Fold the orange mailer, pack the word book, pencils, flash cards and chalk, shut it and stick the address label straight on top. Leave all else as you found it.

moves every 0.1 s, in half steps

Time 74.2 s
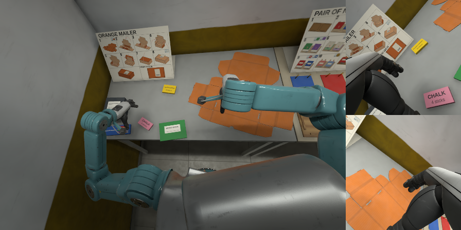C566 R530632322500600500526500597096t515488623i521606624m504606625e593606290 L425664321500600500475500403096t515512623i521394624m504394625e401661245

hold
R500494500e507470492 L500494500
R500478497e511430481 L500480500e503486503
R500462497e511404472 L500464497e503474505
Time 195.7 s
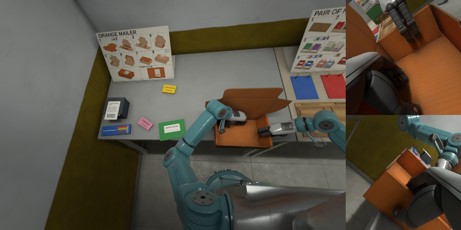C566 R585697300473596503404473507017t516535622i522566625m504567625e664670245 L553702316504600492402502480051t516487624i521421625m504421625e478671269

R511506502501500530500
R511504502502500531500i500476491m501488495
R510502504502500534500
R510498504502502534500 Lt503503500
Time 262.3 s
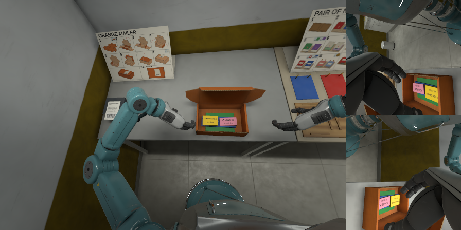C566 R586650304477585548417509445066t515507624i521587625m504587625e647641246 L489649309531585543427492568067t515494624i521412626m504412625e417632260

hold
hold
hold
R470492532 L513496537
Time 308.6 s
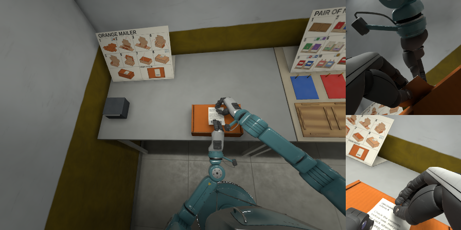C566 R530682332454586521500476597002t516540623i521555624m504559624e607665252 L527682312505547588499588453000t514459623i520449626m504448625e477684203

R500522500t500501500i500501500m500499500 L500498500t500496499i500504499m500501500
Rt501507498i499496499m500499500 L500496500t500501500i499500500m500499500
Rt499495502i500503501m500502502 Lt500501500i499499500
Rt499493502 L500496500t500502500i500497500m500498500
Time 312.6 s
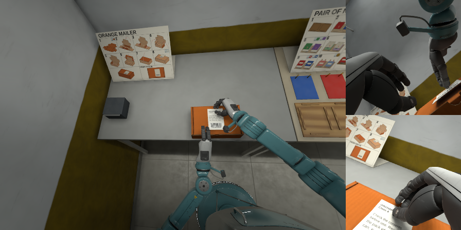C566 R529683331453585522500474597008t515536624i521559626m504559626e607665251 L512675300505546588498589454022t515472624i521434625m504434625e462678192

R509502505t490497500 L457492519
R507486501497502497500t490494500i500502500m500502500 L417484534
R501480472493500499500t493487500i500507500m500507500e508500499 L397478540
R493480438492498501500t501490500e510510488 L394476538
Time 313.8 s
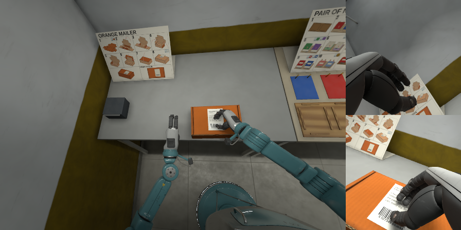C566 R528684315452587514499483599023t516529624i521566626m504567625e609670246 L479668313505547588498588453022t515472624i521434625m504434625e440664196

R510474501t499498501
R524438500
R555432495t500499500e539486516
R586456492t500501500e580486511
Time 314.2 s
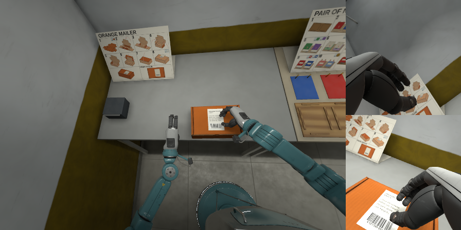C566 R533674315453587514499484599024t515527625i521566626m504566625e613669248 L479668313505547588498588453022t515472624i521434625m504434625e440664196

R602472493e598486503
R604474492e589492489
R604474490
R604474490
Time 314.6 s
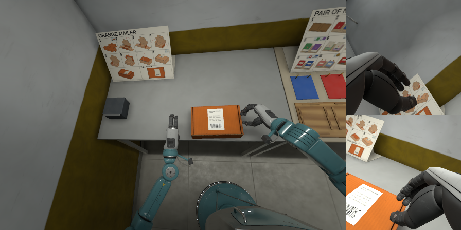C566 R558668312453587514499484599023t515528625i521566626m504566625e632667246 L479668313505547588498588453022t515472624i521434625m504434625e440664196

R604474492
R596476493
R561486494
R523496498
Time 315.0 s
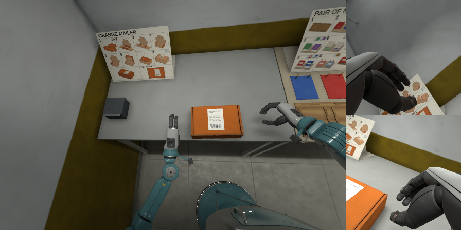C566 R574664311453587513499484599023t515528625i521566626m504566625e646664241 L479668313505547588498588453022t515472624i521434625m504434625e440664196

hold
R499500502
hold
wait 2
L500500497
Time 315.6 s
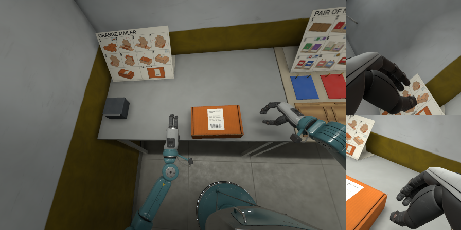C566 R574664311453587513499484599023t515528625i521566626m504566625e646664241 L479668313505547588498588453022t515472624i521434625m504434625e440664196

R498502499
hold
hold
hold
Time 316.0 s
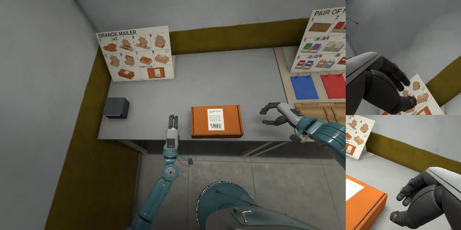C566 R574664311453587513499484599023t515528625i521566626m504566625e646664241 L479668313505547588498588453022t515472624i521434625m504434625e440664196

hold
hold
hold
hold
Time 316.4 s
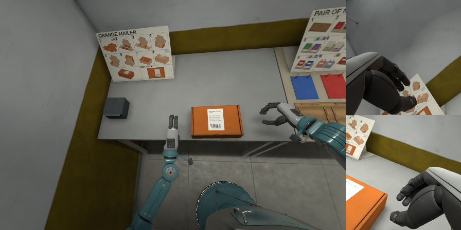C566 R574664311453587513499484599023t515528625i521566626m504566625e646664241 L479668313505547588498588453022t515472624i521434625m504434625e440664196

hold
hold
hold
hold
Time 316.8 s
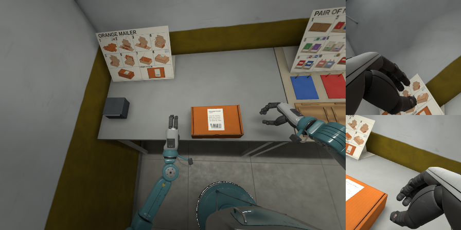C566 R574664311453587513499484599023t515528625i521566626m504566625e646664241 L479668313505547588498588453022t515472624i521434625m504434625e440664196

done
